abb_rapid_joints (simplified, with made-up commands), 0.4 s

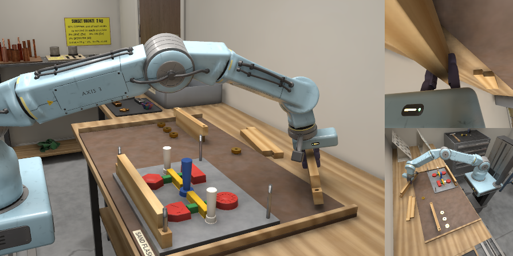R joints 19 69 19 46 -30 59 -78, 804 -144 50, 30 4 -95, -78 58 -22, 19. Torso joints 518. Base. Camera 162 -840 445, 39 86 -32, 91 -41 1
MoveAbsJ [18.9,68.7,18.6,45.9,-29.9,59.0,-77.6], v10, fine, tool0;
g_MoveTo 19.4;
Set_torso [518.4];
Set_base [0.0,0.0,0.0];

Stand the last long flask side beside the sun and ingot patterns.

MoveAbsJ [24.1,58.2,22.5,61.9,-29.7,60.2,-86.9], v200, fine, tool0;
g_MoveTo 0.0;
